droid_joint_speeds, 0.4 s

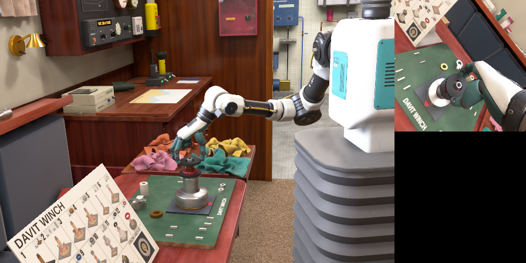R joints -6 46 120 39 -67 15, 425 -363 187, 1 1 -100, 99 13 1, 66, tips 15 8 124, 24 88 126, 6 89 125, -10 43 56, -22 42 51. Torso joints 405. Base. Camera 478 971 677, -6 -96 -28, -100 7 -4

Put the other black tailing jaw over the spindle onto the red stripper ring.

[0.01, -0.09, -0.02, -0.09, -0.04, -0.07, 0.47, 0.000, 0.000, 0.000, 0.000, 0.000, 0.000, 0.000, 0.000, 0.000, 0.000, 0.000, 0.000, 0.000, 0.000, 0.000, 0.000, 0.000, 0.000, 0.000]
